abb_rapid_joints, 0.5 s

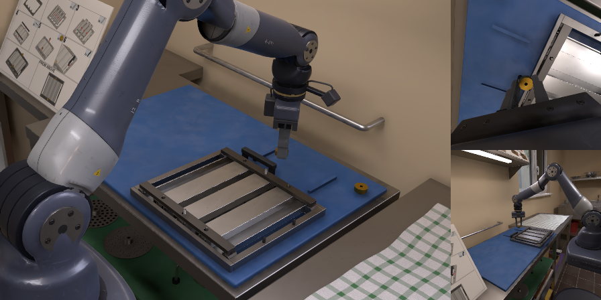R joints -2 45 68 0 66 -126, 597 23 97, 1 0 -100, -78 -62 -1, 27. Torso joints 522. Base. Camera -200 -623 694, 60 61 -51, 73 -68 5
MoveAbsJ [-2.4,45.5,68.2,0.0,65.8,-126.2], vmax, fine, tool0;
g_MoveTo 27.0;
Set_torso [521.5];
Set_base [0.0,0.0,0.0];

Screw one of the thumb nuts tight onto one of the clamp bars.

MoveAbsJ [-3.1,41.9,76.8,0.4,61.3,-162.4], vmax, fine, tool0;
g_MoveTo 15.8;
